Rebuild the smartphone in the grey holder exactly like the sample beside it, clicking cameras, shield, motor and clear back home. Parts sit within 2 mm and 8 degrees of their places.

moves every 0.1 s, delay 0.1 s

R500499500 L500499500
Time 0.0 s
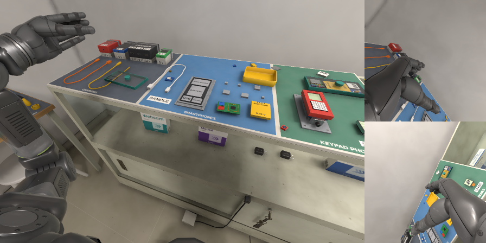C545 R587494301452503588580542542096t515488623i521606624m504606625r487607622l472604602e630544223 L440520355586500552552505415096t515512623i521394624m504394625r487393622l472396602e402600302 E522540

R500497499 L500497499
R500491498e499493499 L500491498e500492499
R500483497e498486497 L500483498e501485497
R500476497501500500500e498479496 L499476498501500500500e502478496
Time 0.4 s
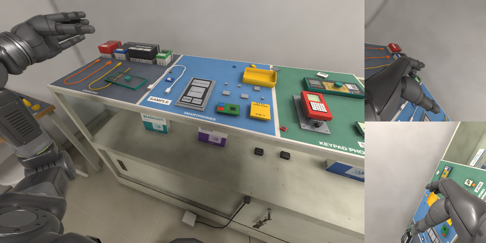C544 R588494302452503588580542542096t515488623i521606624m504606625r487607622l472604602e630545224 L441520356586500552552505415096t515512623i521394624m504394625r487393622l472396602e403601303 E522540

R500473498e497476499 L500473499e500475498
R500472500e497475501 L500472500e499473499
R500474501e497475500 L500473500e499474499
R500477501e498477498 L500477501e501477498
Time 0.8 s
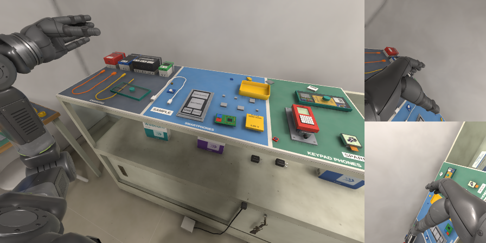C542 R589493305452503588580542542096t515488623i521606624m504606625r487607622l472604602e630544227 L442519359586500552552505414096t515512623i521394624m504394625r487393622l472396602e404599306 E522540

R501481501e499480497 L501480500e502481497
R501479501e499479498 L501479500e502479498
R501479500e499479498 L501479500e502479498
R501479500e499479498 L501479501e502479498
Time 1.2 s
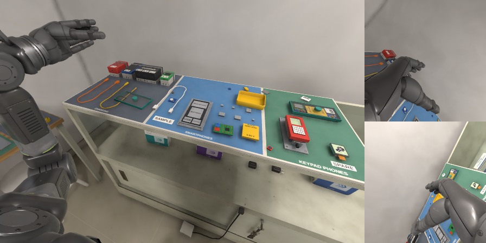C541 R590494308452503588580542542096t515488623i521606624m504606625r487607622l472604602e631546229 L444520362586500552551505414096t515512623i521394624m504394625r487393622l472396602e406601308 E522540

R501480501e499479499 L501479501e502479498
R501479501e499478499 L500478500e502478499
R500481501e499480498 L501481500499500500500e502481498
R500486500499500500500e500484496 L501486500e504486496
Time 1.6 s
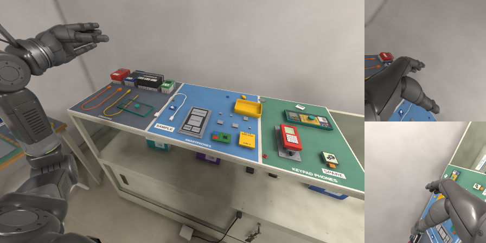C540 R591496310452503588580542542096t515488623i521606624m504606625r487607622l472604602e631547230 L444522364586500552552505414096t515512623i521394624m504394625r487393622l472396602e407602309 E522540

hold
R501498500 L500498500
hold
hold
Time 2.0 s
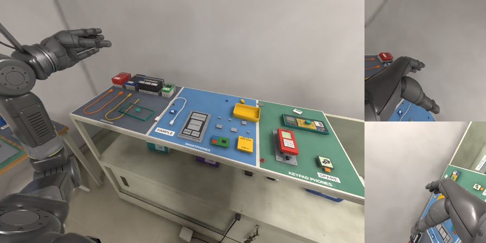C540 R591497310452504588580542542096t515488623i521606624m504606625r487607622l472604602e631547229 L444523364586501552552504414096t515512623i521394624m504394625r487393622l472396602e408602308 E522540

hold
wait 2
Ri498500500m500487500r500495501
R500499499i496500500m500461491r500472499l501485506
Ri495500500m501443468r501440477l505454502
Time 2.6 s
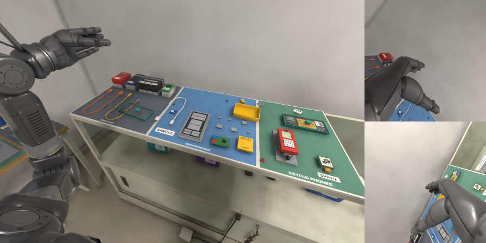C540 R591497310452504588580542542090t515488623i518605624m504580622r487589622l472596606e631547230 L444523364586501552552504414096t515512623i521394624m504394625r487393622l472396602e408602308 E522540

Rm502452453r502440452l507436478
Ri498500500m502475459r504464447l506451454
Rr502491465l504479458
Rm501499492r500500487l501499476
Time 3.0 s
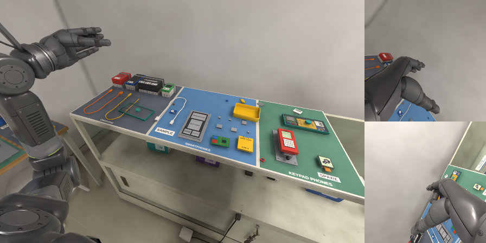C540 R591497310452504588580542542071t515488623i516605624m506543576r490540568l478538565e631547230 L444523364586501552552504414096t515512623i521394624m504394625r487393622l472396602e408602308 E522540

Rm500500498
Rr500500499
R498500501500499501500l501500498
R493502503500497503500
